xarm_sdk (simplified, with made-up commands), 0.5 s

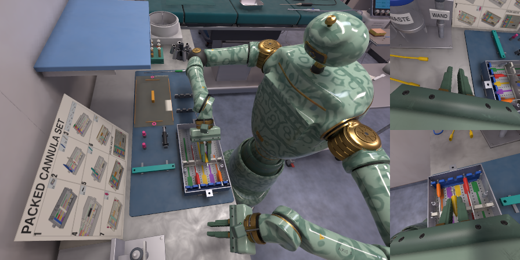R 489 62 78, 14 70 -70, 98 -20 0, 11. L 576 299 124, 63 -30 -71, -44 -90 -1, 14. Base. Camera 698 327 727, -27 -51 -82, -93 36 9
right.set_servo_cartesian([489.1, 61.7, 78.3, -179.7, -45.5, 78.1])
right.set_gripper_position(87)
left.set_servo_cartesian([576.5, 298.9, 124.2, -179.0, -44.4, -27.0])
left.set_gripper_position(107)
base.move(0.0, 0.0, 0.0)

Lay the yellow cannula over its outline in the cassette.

right.set_servo_cartesian([510.2, 128.0, 75.7, -179.8, -45.5, 77.7])
right.set_gripper_position(0)
left.set_servo_cartesian([576.5, 298.9, 124.1, -179.1, -44.4, -27.0])
